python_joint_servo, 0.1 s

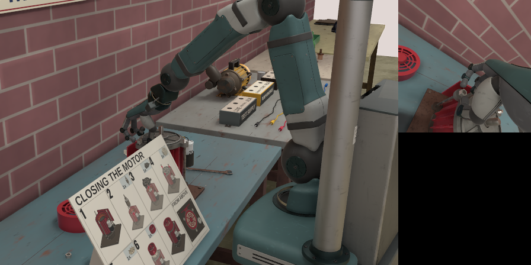R joints 4 10 122 12 0, 558 -21 187, 0 0 -100, 100 -7 0, 6, tips 12 32 106, 26 61 108, 7 44 77. Torso joints 569. Base. Camera -331 1032 720, 52 -79 -34, -83 -56 2
arm.servo_j([0.072, 0.169, 2.123, 0.203, -0.007])
arm.gripper.move(0.006)
arm.move_thumb(0.012, 0.032, 0.106)
arm.move_index(0.026, 0.061, 0.108)
arm.move_middle(0.007, 0.044, 0.077)
torso.move(0.569)
base.move(0.000, 0.000, 0.000)

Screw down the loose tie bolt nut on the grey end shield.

arm.servo_j([0.073, 0.169, 2.123, 0.203, -0.008])
arm.gripper.move(0.001)
arm.move_thumb(0.009, 0.036, 0.106)
arm.move_index(0.028, 0.056, 0.107)
